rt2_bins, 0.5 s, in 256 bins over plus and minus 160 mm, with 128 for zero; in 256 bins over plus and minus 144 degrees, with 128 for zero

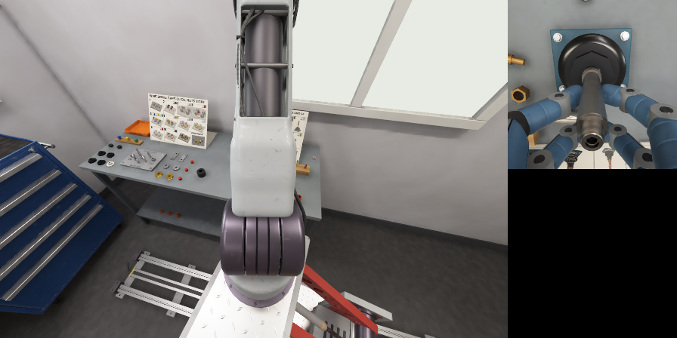R 388 -445 949, 0 0 -100, 98 17 0, 10, tips 18 -13 145, 18 13 145, -18 5 146, -18 -4 146. Base. Camera 159 117 1518, 28 -63 -72, -91 -41 0

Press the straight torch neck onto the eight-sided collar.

0 128 128 136 128 128 128 255 128 128 128 128 128 128 128 128 128 128 128 128 128 128 128
